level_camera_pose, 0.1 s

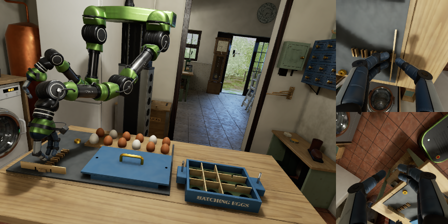R -686 321 981, -11 99 -9, 78 14 62, 25, tips 0 -22 145, 12 20 146, -12 20 146. L -398 415 598, 0 99 11, -7 11 -99, 13, tips 0 15 145, 12 -14 146, -12 -14 147. Base. Camera 501, 4 32 95, 99 -12 0
R328580495489599491578514562025t500500500i500500500m500500500 L401604399500599511493511401013t500500500i500500500m500500500 B500500500

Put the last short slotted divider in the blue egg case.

L395609400501599511492511401013i500501500
